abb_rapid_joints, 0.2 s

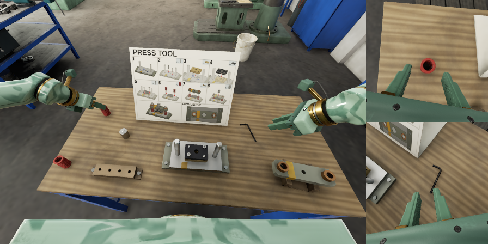R joints 75 84 -86 125 -115 57 -19, 413 -314 142, 36 34 -87, 70 -71 1, 24. L joints 95 63 -116 93 -115 41 13, 553 374 82, 48 -13 -86, -27 -96 0, 56. Torso joints 385. Base. Head 0 54. Camera 123 0 552, 59 0 -81, 0 -100 0
T_ROB_R: MoveAbsJ [75.5,84.2,-86.3,124.6,-114.5,56.8,-19.0], vmax, fine, tool0;
T_ROB_R: g_MoveTo 23.7;
T_ROB_L: MoveAbsJ [94.6,63.0,-116.3,93.1,-115.4,40.5,13.2], vmax, fine, tool0;
T_ROB_L: g_MoveTo 56.4;
Set_torso [384.9];
Set_base [0.0,0.0,0.0];
Set_head [0.0,54.0];

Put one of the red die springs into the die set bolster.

T_ROB_R: MoveAbsJ [75.5,84.1,-86.3,124.6,-114.5,56.8,-19.0], vmax, fine, tool0;
T_ROB_L: MoveAbsJ [92.9,61.6,-116.1,91.5,-115.6,39.2,14.1], vmax, fine, tool0;
